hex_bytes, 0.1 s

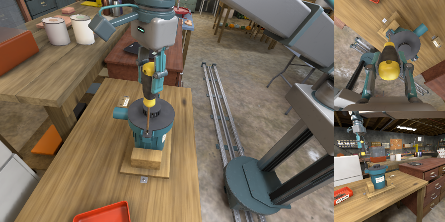R -14 201 304, 0 100 0, -68 0 73, 34. Base. Camera 607, 8 69 72, 99 -11 0

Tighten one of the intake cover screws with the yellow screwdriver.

7F48007DA8038067A6FFF800800800
